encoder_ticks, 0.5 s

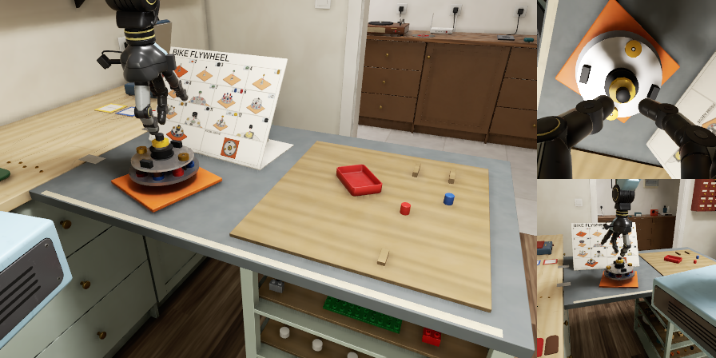R joints -11 30 -5 113 6 33 -8, 681 81 170, 9 2 -100, 98 17 9, 28, tips 0 -27 176, 30 122 159, 0 24 178, -30 122 159. Torso joints 549. Camera -69 -413 474, 84 25 -48, 28 -96 -2
1921,2384,1990,3329,2115,2420,1959,28,0,-27,176,30,122,159,0,24,178,-30,122,159,549

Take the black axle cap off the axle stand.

1923,2396,1993,3331,2117,2406,1958,28,0,-27,176,30,126,156,0,25,178,-30,126,156,549
